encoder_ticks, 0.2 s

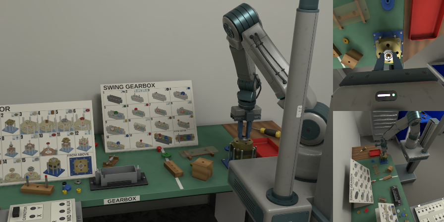R joints -49 40 -51 128 54 38 -42, 446 46 139, 0 0 -100, 1 -100 0, 23. Torso joints 597. Base. Camera -1018 715 846, 91 -21 -36, -22 -97 2
1487,2501,1464,3503,2662,2483,1567,23,597,0,0,2048

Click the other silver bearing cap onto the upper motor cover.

1486,2500,1464,3505,2664,2479,1566,13,597,0,0,2048
